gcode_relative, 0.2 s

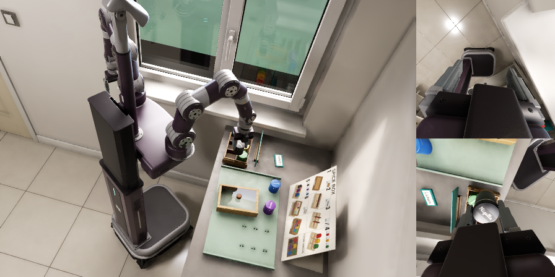R 374 -278 203, -1 -2 -100, -87 49 0, 50. L 103 432 196, 0 0 -100, 98 -20 0, 94. Base. Camera -528 -895 1544, 46 43 -77, 76 -65 9

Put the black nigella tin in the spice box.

T1 G91 G1 X40.1 Y39.0 Z-1.3 A-0.1 B0.1 C8.3 S40.2
T2 G91 G1 X0.3 Y0.2 Z-0.1
